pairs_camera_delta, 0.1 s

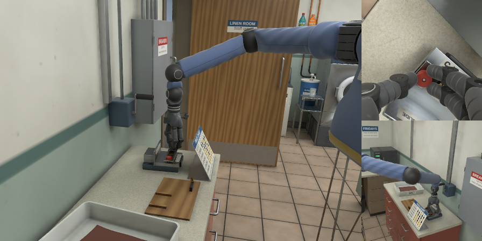R -41 124 1468, -4 95 30, 48 28 -83, 13, tips 0 -18 176, 15 16 177, -15 19 178. Camera 650, 3 -95 -30

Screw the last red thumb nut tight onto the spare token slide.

position x=+1 y=+0 z=-1 rotation rx=-0.9 ry=+24.1 rz=+7.3 grip=-12 thumb thumb_x=+0 thumb_y=+12 thumb_z=-5 index index_x=+0 index_y=-6 index_z=-2 middle middle_x=+0 middle_y=-8 middle_z=-3
